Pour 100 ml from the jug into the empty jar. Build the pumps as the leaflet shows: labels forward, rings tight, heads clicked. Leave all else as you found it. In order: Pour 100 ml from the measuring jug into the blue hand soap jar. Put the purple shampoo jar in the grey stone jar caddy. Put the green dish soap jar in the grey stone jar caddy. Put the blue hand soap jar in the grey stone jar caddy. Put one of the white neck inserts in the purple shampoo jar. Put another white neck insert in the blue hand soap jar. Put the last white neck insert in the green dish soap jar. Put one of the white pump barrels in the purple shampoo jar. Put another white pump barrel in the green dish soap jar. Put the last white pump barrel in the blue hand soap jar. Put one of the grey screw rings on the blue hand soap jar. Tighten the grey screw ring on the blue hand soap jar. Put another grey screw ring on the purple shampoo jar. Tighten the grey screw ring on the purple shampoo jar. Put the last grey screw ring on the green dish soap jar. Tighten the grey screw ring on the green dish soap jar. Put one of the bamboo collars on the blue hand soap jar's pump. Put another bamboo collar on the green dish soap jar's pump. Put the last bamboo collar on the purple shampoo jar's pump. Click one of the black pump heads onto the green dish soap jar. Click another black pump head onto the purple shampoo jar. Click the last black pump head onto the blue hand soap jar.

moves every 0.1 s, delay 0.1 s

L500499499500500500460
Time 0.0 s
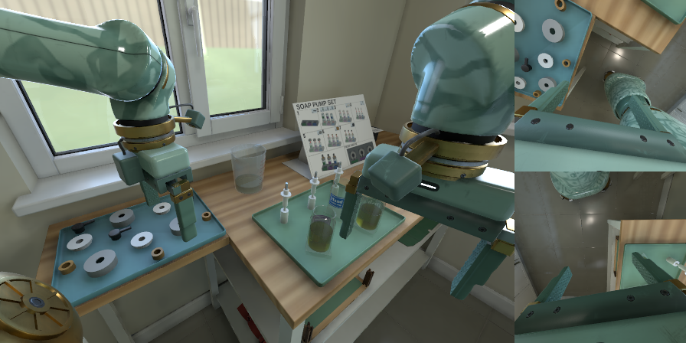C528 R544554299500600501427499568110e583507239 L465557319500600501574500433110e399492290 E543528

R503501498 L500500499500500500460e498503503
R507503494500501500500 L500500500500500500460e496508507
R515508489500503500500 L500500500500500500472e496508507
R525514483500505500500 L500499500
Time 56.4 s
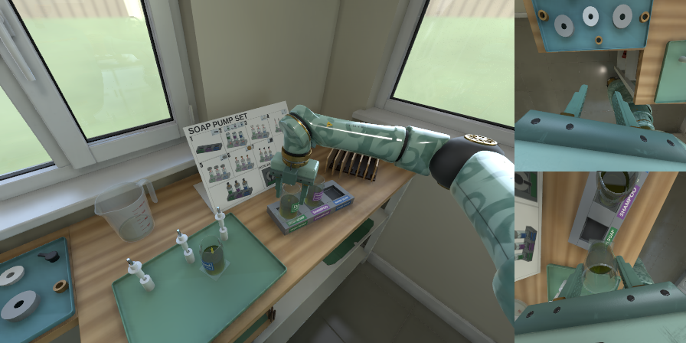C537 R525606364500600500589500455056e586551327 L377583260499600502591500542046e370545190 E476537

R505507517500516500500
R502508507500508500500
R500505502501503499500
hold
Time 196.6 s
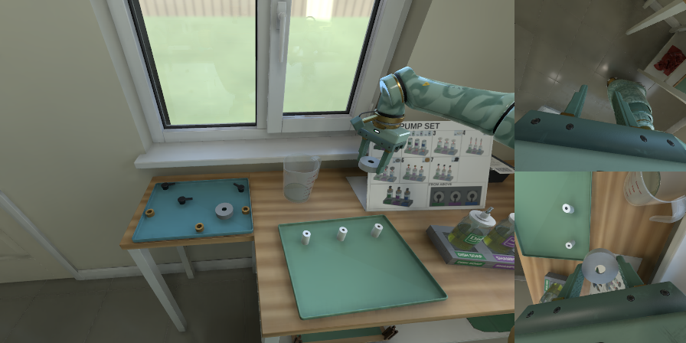C537 R583591381501600500457500590057e605535315 L377583261500600502591500542046e370545187 E476537

B481461435
B480460433
B481461435
B483465441
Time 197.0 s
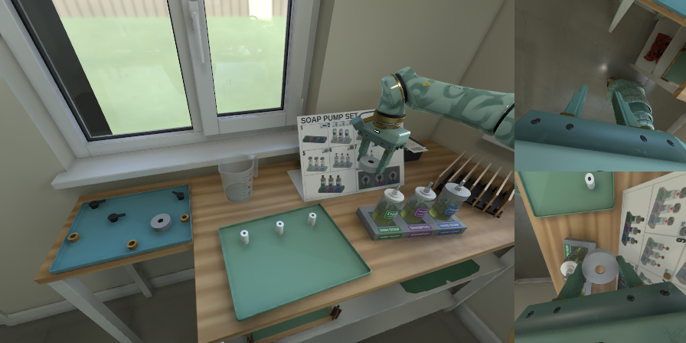C537 R583592381500600500457500590057e609535313 L377583260499600501591500542046e370545189 E476537

B486471451
B490479466
B494489481
hold
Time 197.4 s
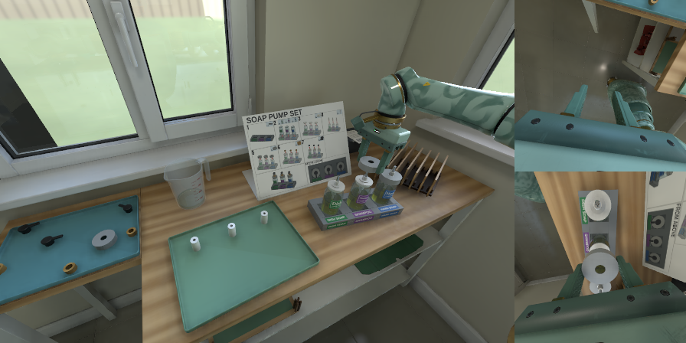C537 R583592381500600500457500590057e606535314 L377583260499600501591500542046e369545189 E476537

hold
hold
hold
hold
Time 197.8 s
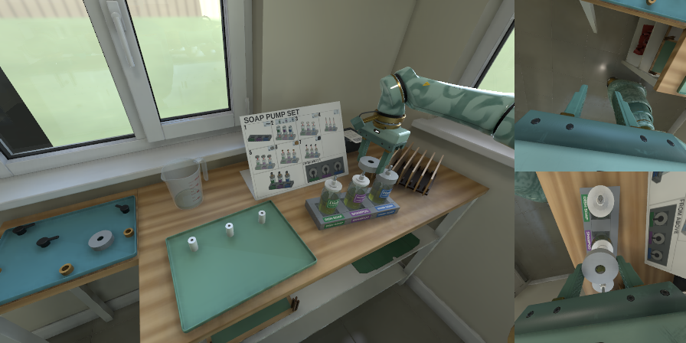C537 R583591381500600500457500590057e609535314 L377583260499600502591500542046e371545190 E476537

hold
hold
hold
hold
R498501500
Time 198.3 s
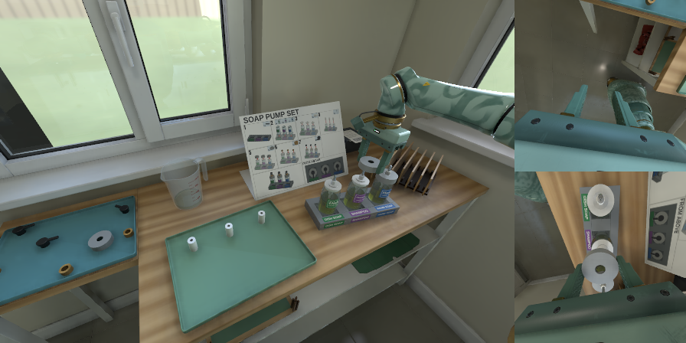C537 R583591381500600500457500590057e608535314 L377583260499600502591500542046e370545190 E476537

R496502501
R495502501500499500500
R495501501
hold
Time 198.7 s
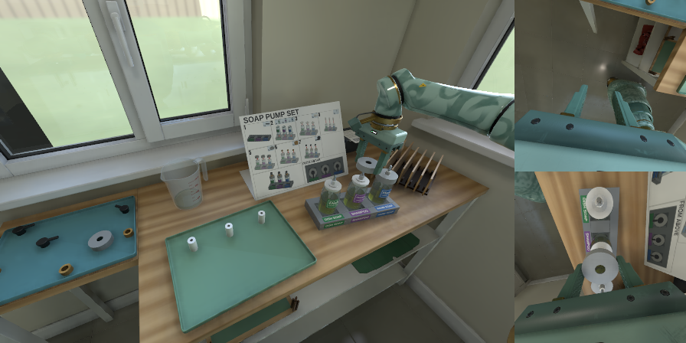C537 R582592381500600500457500590057e608535314 L377583260499600502591500542046e370545190 E476537

hold
hold
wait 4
R500504500501500500500
R500510500
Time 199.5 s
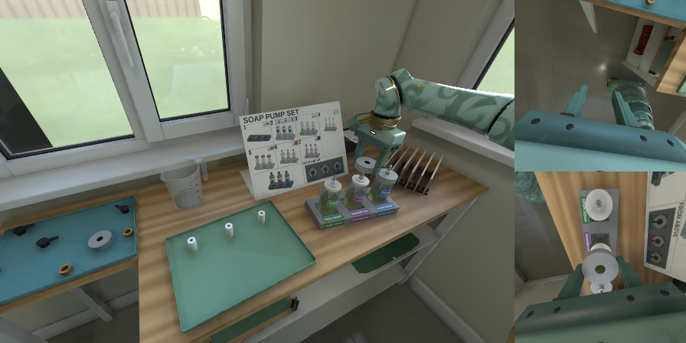C537 R581592381500600500456500590057e607535315 L377583260499600502591500542046e370545190 E476537

R501517500
R501521500
R500519500
R500514499
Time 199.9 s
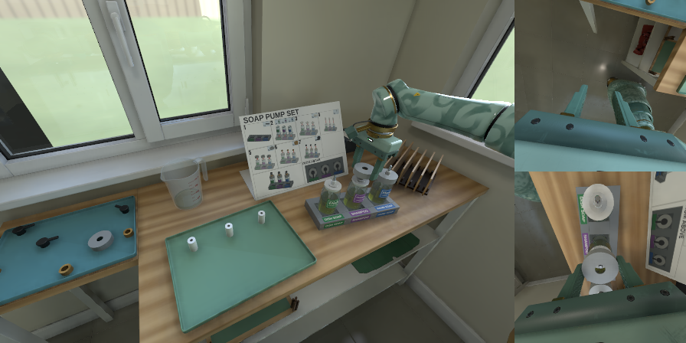C537 R581599381500600501456500590057e607538315 L377583260499600502591500542046e370545190 E476537

R500510499
R500509499
R500507500
R500506500
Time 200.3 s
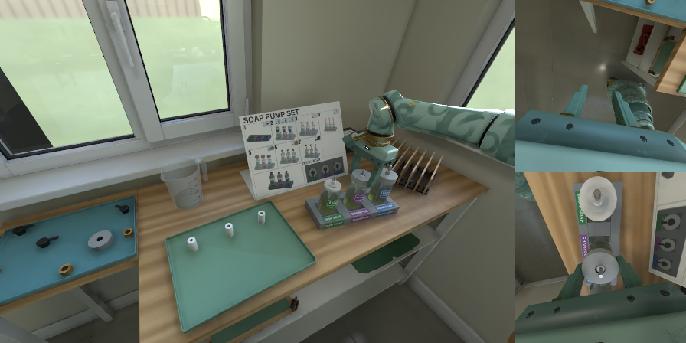C537 R581604381500600501456500590057e607540315 L377583260499600502591500542046e370545190 E476537

hold
hold
hold
hold
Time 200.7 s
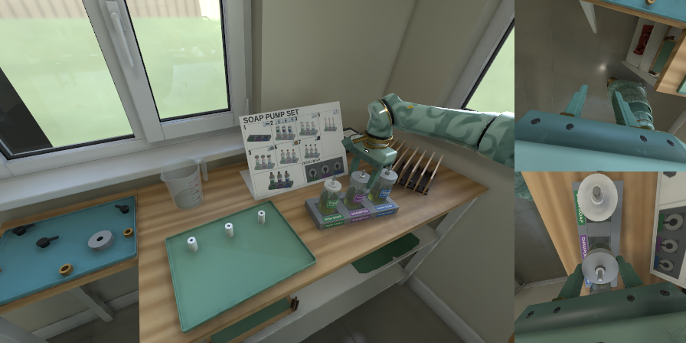C537 R581606382500600501456499590057e607540315 L377583260499600502591500542046e370545190 E476537

hold
hold
R500501500500522500500
R500501500500544500500
